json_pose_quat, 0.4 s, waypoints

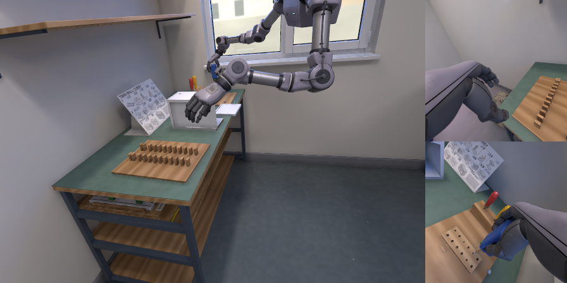R 496 -662 1028, -1 2 -100, 100 10 -1, 35, tips 15 20 124, 22 69 125, 5 70 125, -13 67 122, -32 64 110. L 541 432 1095, 42 -13 -90, -71 -66 -24, 65, tips 15 -6 124, 24 -87 125, 5 -87 125, -14 -86 122, -36 -87 109. Base. Camera 433 1270 1417, 7 -88 -47, -99 -2 -11
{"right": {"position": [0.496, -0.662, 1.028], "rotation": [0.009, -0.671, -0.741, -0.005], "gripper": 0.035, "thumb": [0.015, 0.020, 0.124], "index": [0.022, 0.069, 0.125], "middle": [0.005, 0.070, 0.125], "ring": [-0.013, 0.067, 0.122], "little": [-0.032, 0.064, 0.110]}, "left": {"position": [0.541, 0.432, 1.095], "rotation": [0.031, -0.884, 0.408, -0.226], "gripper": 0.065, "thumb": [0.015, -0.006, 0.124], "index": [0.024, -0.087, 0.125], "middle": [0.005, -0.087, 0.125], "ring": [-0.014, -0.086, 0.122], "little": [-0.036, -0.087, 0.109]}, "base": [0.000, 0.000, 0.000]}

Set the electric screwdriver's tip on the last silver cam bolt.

{"right": {"position": [0.496, -0.664, 1.029], "rotation": [0.022, -0.671, -0.741, -0.011], "gripper": 0.020, "thumb": [0.019, 0.058, 0.110], "index": [0.021, 0.048, 0.118], "middle": [0.005, 0.055, 0.120], "ring": [-0.015, 0.064, 0.121]}, "left": {"rotation": [0.031, -0.885, 0.407, -0.224], "thumb": [0.015, -0.007, 0.124], "ring": [-0.014, -0.087, 0.122], "little": [-0.037, -0.087, 0.109]}, "base": [0.000, -0.001, 0.000]}
